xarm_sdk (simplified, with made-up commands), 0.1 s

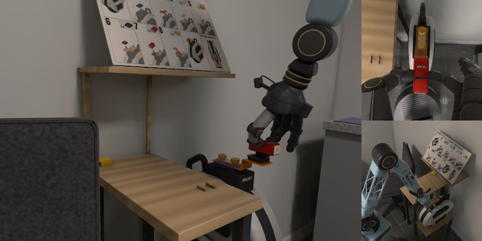R 565 -149 894, 39 -10 -91, -24 -97 0, 27, tips 0 -27 157, 30 95 176, 0 23 160, -30 95 176. Base. Camera 307 559 1059, 60 -79 -15, -79 -61 3
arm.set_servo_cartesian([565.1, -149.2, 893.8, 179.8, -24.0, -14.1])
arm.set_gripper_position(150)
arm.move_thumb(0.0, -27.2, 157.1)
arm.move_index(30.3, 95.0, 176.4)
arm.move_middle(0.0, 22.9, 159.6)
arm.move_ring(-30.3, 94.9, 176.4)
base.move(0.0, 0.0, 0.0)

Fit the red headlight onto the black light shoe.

arm.set_servo_cartesian([575.4, -148.9, 890.0, 179.7, -23.6, -14.0])
arm.set_gripper_position(67)
arm.move_thumb(0.0, -8.0, 147.4)
arm.move_index(30.3, 95.5, 176.3)
arm.move_middle(0.0, -9.0, 140.8)
arm.move_ring(-30.3, 95.3, 176.4)
